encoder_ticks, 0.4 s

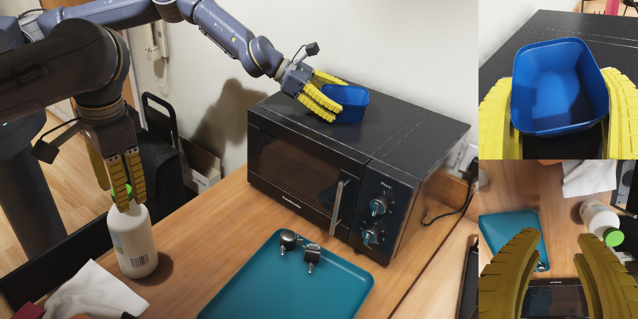R joints 127 50 -110 89 -110 124 -54, 580 -380 1280, 0 0 -100, -75 67 0, 45. L joints 106 13 -121 61 59 -35 -93, 956 85 1215, 90 -15 -40, -16 -99 0, 90. Camera 861 -839 1738, -14 78 -62, 99 17 -1
3489,2618,799,3063,793,3458,1429,45,3259,2199,671,2742,2720,1651,990,90

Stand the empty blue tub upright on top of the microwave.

3489,2618,799,3063,793,3458,1429,44,3259,2201,671,2743,2719,1654,987,104
